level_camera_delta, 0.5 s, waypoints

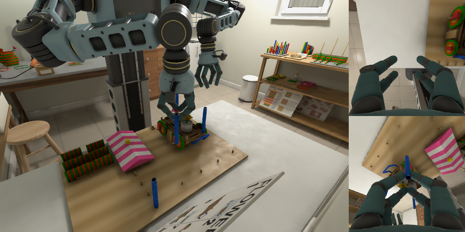R 10 237 429, 4 97 25, -99 0 17, 8, tips 19 -10 131, 19 14 131, -19 8 131, -19 -5 131. L 151 268 738, 10 99 -14, -81 0 -58, 38, tips 19 27 131, 19 -27 131, -19 -27 131, -19 27 131. Base. Camera 429, 0 51 86, 100 0 0

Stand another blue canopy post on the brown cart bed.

R532501548501500500492t500503499i500494498m500495498r500506497 L501500500500500500500t500499500i500500500m500501500r500500500 B500500500
